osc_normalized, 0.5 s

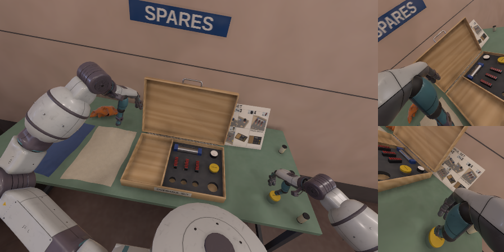R 605 -409 111, 1 1 -100, 95 32 1, 30, tips 22 33 154, 30 83 155, 6 83 155. L 680 378 382, 1 0 -100, -94 33 -1, 119, tips 21 14 152, 30 -130 154, 6 -130 154. Base. Camera 62 102 928, 74 0 -67, 11 -98 13

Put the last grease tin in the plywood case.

[-0.032, -0.136, -0.110, -0.001, 0.010, -0.237, -0.18, -0.001, -0.109, 0.000, 0.000, 0.110, 0.000, 0.000, 0.106, 0.000, 0.000, 0.000, 0.000, 0.000, 0.000, 0.000, -1.00, 0.000, 0.000, 0.000, 0.000, 0.000, 0.000, 0.000, 0.000, 0.000, 0.000, 0.000, 0.000]
